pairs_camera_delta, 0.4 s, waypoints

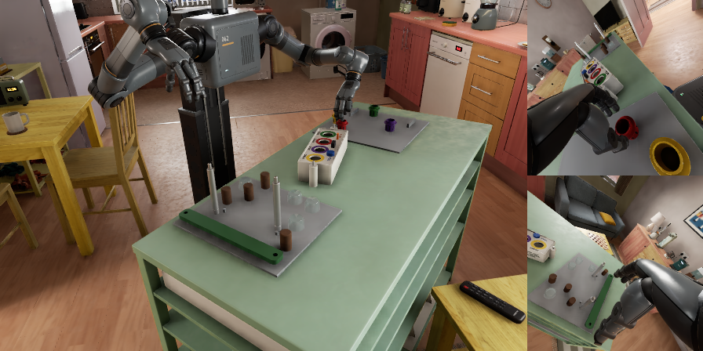R -208 -220 988, 5 87 49, 77 28 -57, 96, tips 17 -13 122, 29 106 123, 6 107 125, -18 107 121. L 321 -250 1554, 5 87 49, 48 -45 75, 50, tips 17 -14 123, 27 -80 125, 6 -80 125, -13 -40 66. Base. Camera 1512, -5 -87 -49

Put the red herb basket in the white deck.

R: position x=+0 y=+0 z=+0 | L: position x=+1 y=+9 z=+6 grip=-6 thumb thumb_x=+0 thumb_y=-4 thumb_z=+0 index index_x=+0 index_y=+2 index_z=+0 middle middle_x=+0 middle_y=+1 middle_z=+0 ring ring_x=+0 ring_y=+0 ring_z=+0 | base forward=+0 left=+0 turn_left=+0.0
